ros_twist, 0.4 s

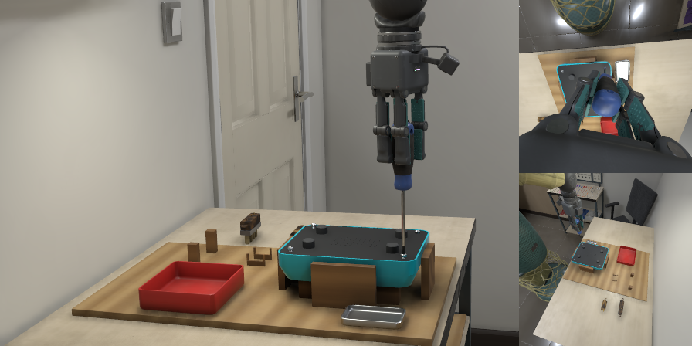R 509 114 1109, -1 1 -100, 42 91 0, 31. Base. Camera 394 1362 1339, 25 -95 -20, -97 -25 -4

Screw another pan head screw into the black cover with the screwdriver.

twist: {linear: {x: 0.002, y: -0.001, z: 0.000}, angular: {x: 0.01, y: 0.00, z: -1.89}}
gripper: {position: 0.000}
cmd_vel: {linear: {x: 0.000, y: 0.000}, angular: {z: 0.000}}
